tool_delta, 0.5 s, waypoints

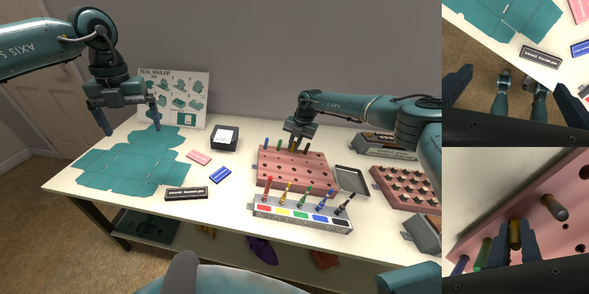R 304 438 531, 0 100 0, 80 -1 -61, 14. L -226 232 357, 0 100 0, 98 0 19, 110. Base. Camera 513, 0 64 77, 100 0 0

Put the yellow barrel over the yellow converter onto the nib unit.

R500500480500500501486 L500500500 B500500500
